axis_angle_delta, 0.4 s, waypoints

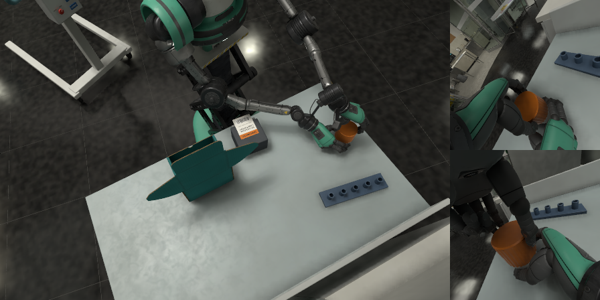R 642 94 25, 41 71 -57, 87 -50 0, 56, tips 15 12 124, 24 83 125, 7 84 125, -10 43 56, -22 42 51. L 643 92 101, -1 1 -100, -75 -66 0, 69, tips 15 -5 124, 23 -89 125, 6 -90 125, -10 -40 66, -22 -39 59. Base. Camera 798 -563 1099, -38 24 -89, 67 73 -9

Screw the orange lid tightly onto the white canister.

right position: 0.0 0.0 0.0; gripper: 4.2; thumb: 0.2 3.8 -1.0; index: -0.2 -2.0 -0.3; middle: 0.0 -1.9 -0.4; ring: 0.0 0.0 0.0; little: 0.1 -0.1 0.1
left position: 0.1 0.0 -0.1; rotation: -0.01 0.03 -1.00 16.6; gripper: 5.2; thumb: 0.1 -0.9 0.1; index: 0.0 0.5 0.1; middle: 0.0 0.4 0.0; ring: 0.0 0.0 -0.2; little: 0.1 0.0 -0.1
base: 0.0 0.0 0.0
